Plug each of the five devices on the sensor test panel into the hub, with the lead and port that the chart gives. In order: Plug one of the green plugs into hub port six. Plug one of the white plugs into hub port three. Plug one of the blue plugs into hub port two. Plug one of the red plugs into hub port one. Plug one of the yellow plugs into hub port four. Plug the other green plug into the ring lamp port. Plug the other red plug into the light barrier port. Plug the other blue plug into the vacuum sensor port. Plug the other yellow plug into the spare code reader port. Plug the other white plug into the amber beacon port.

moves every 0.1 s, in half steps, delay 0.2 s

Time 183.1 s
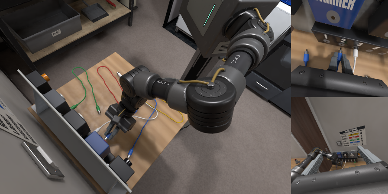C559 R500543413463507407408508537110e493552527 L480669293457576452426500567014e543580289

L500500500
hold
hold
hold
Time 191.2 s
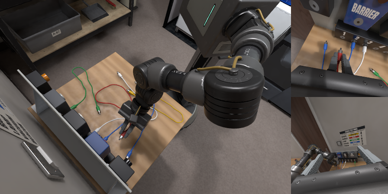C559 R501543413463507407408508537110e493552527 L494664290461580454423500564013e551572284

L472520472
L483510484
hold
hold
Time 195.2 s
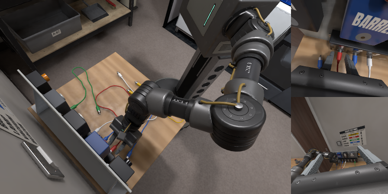C559 R500543413463507407408508537110e493552527 L486669281459579454426500567034e556581280

L531454562502518493500
L537462585503532489500
L538476604505546486500e514474496
L537490614507558486500e517484493
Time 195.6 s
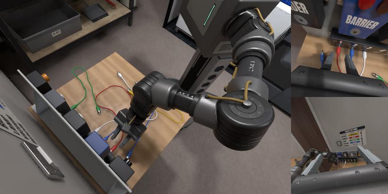C559 R500543413463507407408508537110e493552527 L492661290457580458431501573034e558576279

L535498621507568488500e520496490
L535500623508574490500e522510488
L536502627507580494500e527516484
L536500627506582498500e525520485
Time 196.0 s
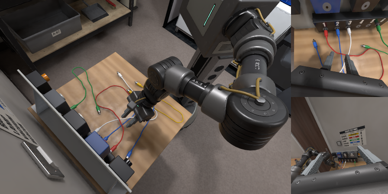C559 R500543413463507407408508537110e493552527 L498659312452585480465502594034e561574278

L536502627507580504500e523530486
L536502625506576509500e512532491
L535508621505568511500
L530512610505558511500
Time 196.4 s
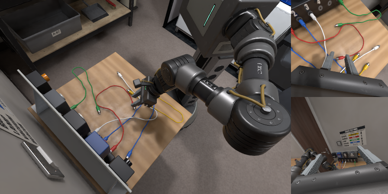C559 R500543413463507407408508537110e493552527 L505659336449585509517499599034e564579276

L527520598505546511500
L521528579505532509500
L518532559504520507500
L513524540503512503500
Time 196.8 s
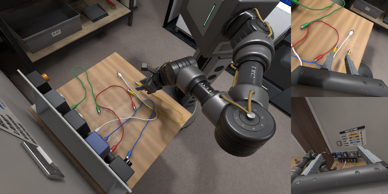C559 R500543414463507407408508537110e493552527 L511662357450581530551500586034e559587278

L507512519
hold
hold
hold
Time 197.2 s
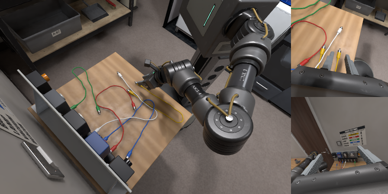C559 R500543413463507407408508537110e493552527 L513666363450580534557500582034e557592279

L497520503500500500496
L493538506
L491548506
L493542506
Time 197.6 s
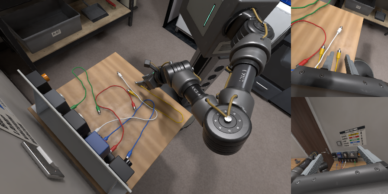C559 R500543414463507407408508537110e493552527 L512670364451580534557500582030e557595279

L495534503
L497524503e499516504
L496512501
hold
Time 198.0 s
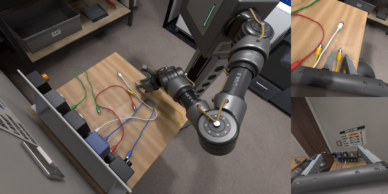C559 R500543413463507407408508537110e493552527 L511677365451580534557500582030e557602280

hold
L500500500501500502470
hold
hold
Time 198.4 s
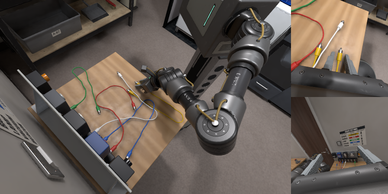C559 R500543413463507407408508537110e493552527 L511677365450580534557500582030e557602280

L500500500
hold
hold
hold
hold
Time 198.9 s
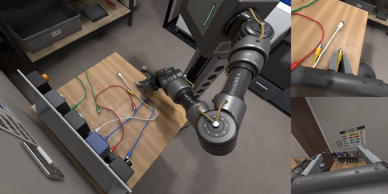C559 R500543413463507407408508537110e493552527 L511677365450579535557500582013e557602280

L497480497
L491456490499496498500
L485428483498486494500
L479418477497474490500
L462416460495458489500
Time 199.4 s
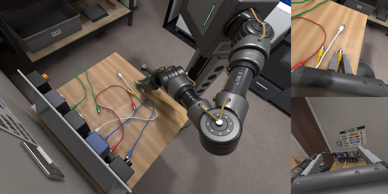C559 R500543413463507407408508537110e493552527 L509670363450580533554499584013e555595280

L445428442494446487500e448370547
L432452425494434487500
L423474413494426487500
L420490410495420491500
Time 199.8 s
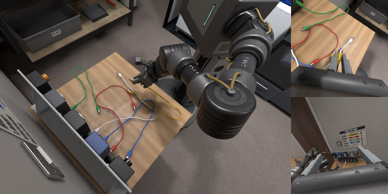C559 R500543414463507407408508537110e493552527 L500656353448585514524498597013e547572287

L420498410495420497500
L420500410493420504500
L420500410491422506500e447486558
L420506412492428510500e449500555
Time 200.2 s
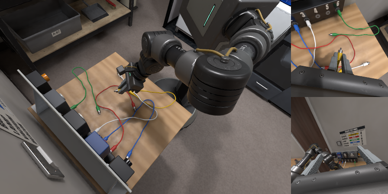C559 R500543413463507407408508537110e493552527 L485655335452586485471501596013e538565296

L423516415491436513500
L437536426491450513500
L448552439493462512500
L461556455496476509500
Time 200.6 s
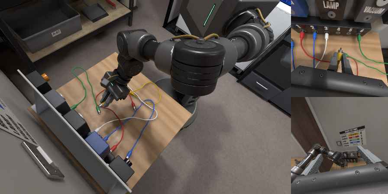C559 R500543414463507407408508537110e493552527 L470658319458582461433502575013e529568305

L467550463
L473536470
L479522475
L486510485
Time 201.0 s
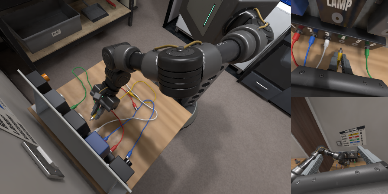C559 R500543413463507407408508537110e493552527 L463668311459579455426500567013e526577307

L494504493
hold
hold
hold
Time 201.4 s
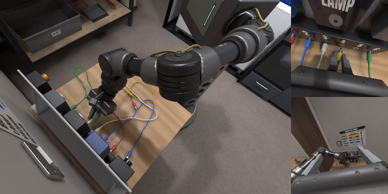C559 R500543413463507407408508537110e493552527 L461669309459579455426500567013e526578307

hold
L497500495
L492500492
L489500489
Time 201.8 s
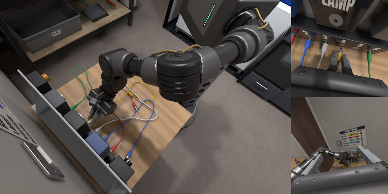C559 R500543413463507407408508537110e493552527 L461669309459579455426500567013e526578306

L488500487
L488500485e502512493
L485500483e506516490
L485500483e502514493
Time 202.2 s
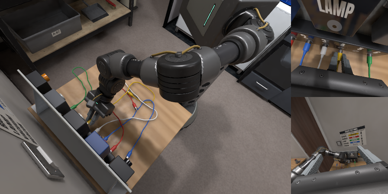C559 R501543414463507407408508537110e493552527 L459669307459580455426500567013e526579306

L486500485
hold
hold
L497500497
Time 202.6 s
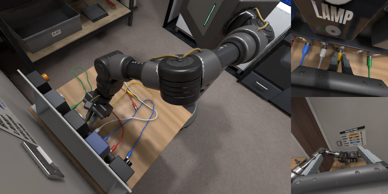C559 R501543414463507407408508537110e493552527 L458669306460580456426500567013e527580305

L502500501
L503500503
hold
hold
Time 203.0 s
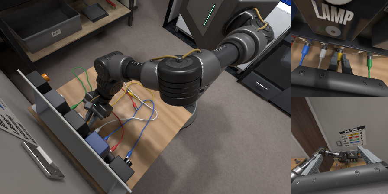C559 R500543413463507407408508537110e493552527 L458669306459579455426500567013e527580305

hold
hold
hold
hold
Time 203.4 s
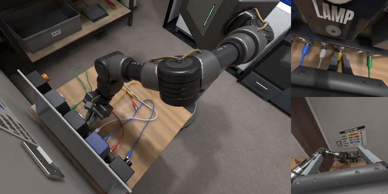C559 R500543413463507407408508537110e493552527 L458669306459579455426500567013e527580305

hold
hold
hold
hold
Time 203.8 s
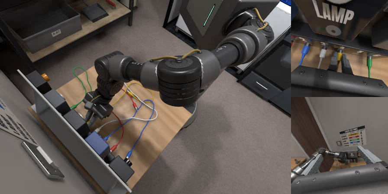C559 R500543413463507407408508537110e493552527 L458669306459579455426500567013e527580305

hold
hold
hold
hold
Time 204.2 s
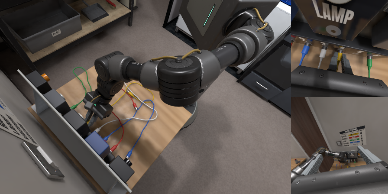C559 R500543413463507407408508537110e493552527 L458669306459579455426500567013e527580305

hold
hold
hold
hold
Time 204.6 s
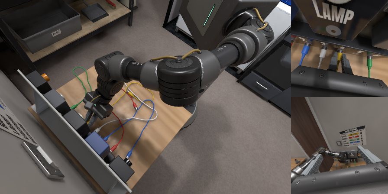C559 R500543413463507407408508537110e493552527 L458669306459579455426500567013e527580305

hold
hold
hold
hold
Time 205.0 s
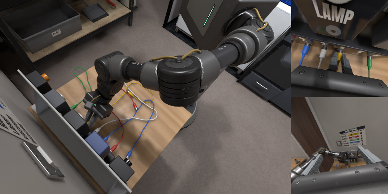C559 R500543413463507407408508537110e493552527 L458669306459579455426500567013e527580305

hold
hold
hold
hold
